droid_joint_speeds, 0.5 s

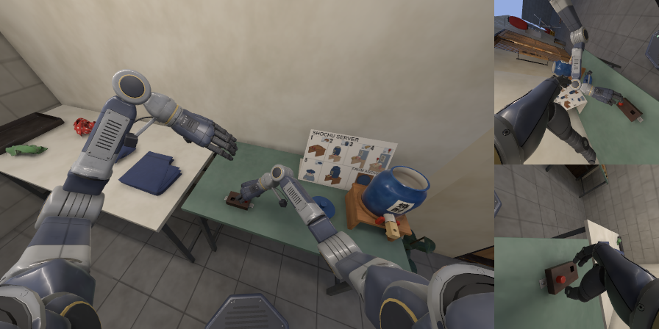R joints 14 36 -40 60 62 -71 -106, 545 -24 108, 38 13 -92, -34 94 -1, 53, tips 15 13 124, 24 80 125, 6 81 126, -10 40 66, -21 39 59. L joints 33 74 -47 84 97 -96 -79, 509 97 447, 41 -19 -89, 47 88 3, 96, tips 15 32 111, 21 -125 112, 4 -126 112, -12 -126 109, -29 -120 89. Torso joints 723. Base. Camera 115 -2 786, 69 -3 -72, -4 -100 0

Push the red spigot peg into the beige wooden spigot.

[-0.06, 0.03, 0.02, -0.14, 0.04, 0.07, -0.08, 0.45, 0.000, 0.000, 0.000, 0.000, 0.000, 0.000, 0.000, 0.000, 0.000, 0.000, 0.000, 0.000, 0.000, 0.000, 0.000, 0.00, 0.00, 0.00, 0.00, 0.00, 0.00, 0.00, 0.00, 0.000, 0.000, 0.000, 0.000, 0.000, 0.000, 0.000, 0.000, 0.000, 0.000, 0.000, 0.000, 0.000, 0.000, 0.000, 0.000, 0.000, 0.000, 0.000]
